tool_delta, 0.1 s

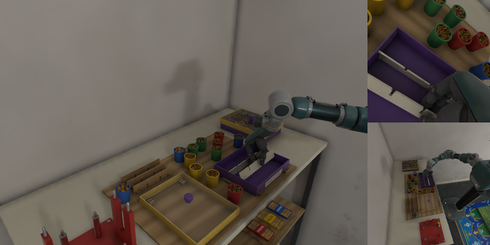R 273 512 766, 24 93 -26, -63 36 69, 0, tips 15 39 124, 24 53 125, 6 54 125, -10 42 57, -22 41 52. Base. Camera 1412, 1 43 90, 100 -2 0

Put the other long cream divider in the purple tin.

R500500502489500500500t501508497i499496498m500497499r500500500l500500500 B500500500
